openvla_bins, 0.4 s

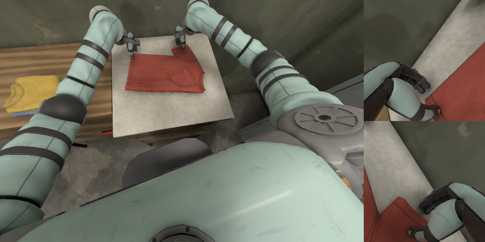R -7 -374 600, -4 35 94, -46 -84 30, 33, tips 13 16 104, 18 63 105, 3 62 105. L -227 -323 571, -6 35 93, 0 94 -35, 32, tips 13 -17 105, 18 -61 105, 4 -62 105. Base. Head -20 63. Camera 477, 6 -30 -95

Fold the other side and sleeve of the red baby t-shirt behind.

127 129 131 132 126 129 107 128 128 128 128 128 128 128 128 128 129 129 131 128 128 128 101 128 128 128 128 128 128 128 128 128 128 128 128 128 128
